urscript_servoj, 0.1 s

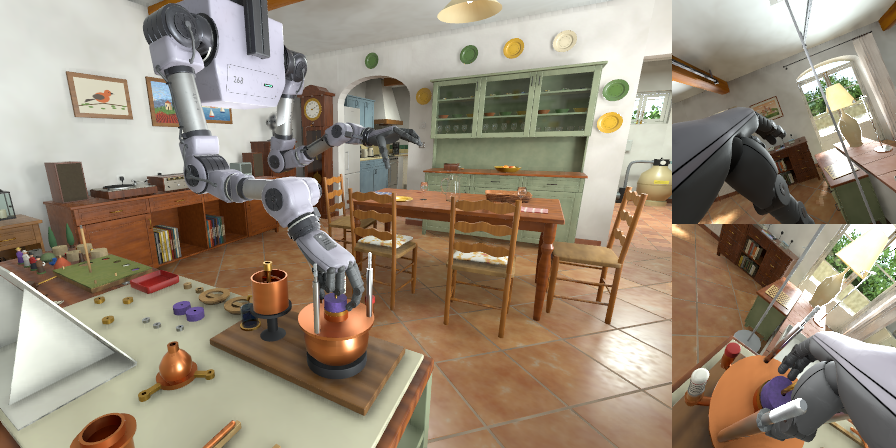R joints 7 0 84 0 -53 0, 525 -269 168, 0 0 -100, 100 0 0, 55, tips 16 12 124, 24 82 126, 5 82 125, -11 40 66, -27 38 59. L joints -20 6 135 11 -35 12, 457 249 426, 66 -26 -71, -75 -13 -65, 96, tips 15 12 123, 26 -105 124, 5 -106 125, -16 -106 122, -40 -102 103. Torso joints 706. Base. Camera 836 -771 467, -51 83 -25, 85 52 -1
servoj([0.1190, -0.0044, 1.4602, -0.0080, -0.9322, 0.0029]) # right
rq_move(110) # right
set_thumb([0.016, 0.012, 0.124]) # right
set_index([0.024, 0.082, 0.126]) # right
set_middle([0.005, 0.082, 0.125]) # right
set_ring([-0.011, 0.040, 0.066]) # right
set_little([-0.027, 0.038, 0.059]) # right
servoj([-0.3493, 0.1036, 2.3519, 0.1987, -0.6041, 0.2052]) # left
rq_move(0) # left
set_thumb([0.015, 0.012, 0.123]) # left
set_index([0.026, -0.105, 0.124]) # left
set_middle([0.005, -0.106, 0.125]) # left
set_ring([-0.016, -0.106, 0.122]) # left
set_little([-0.040, -0.102, 0.103]) # left
set_torso([0.706])
set_base([0.000, 0.000, 0.0000])

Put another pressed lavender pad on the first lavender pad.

servoj([0.1164, -0.0044, 1.5135, -0.0079, -0.9829, 0.0024]) # right
set_thumb([0.015, 0.011, 0.124]) # right
set_middle([0.005, 0.081, 0.125]) # right
set_ring([-0.012, 0.040, 0.066]) # right
set_base([0.000, 0.000, 0.0001])
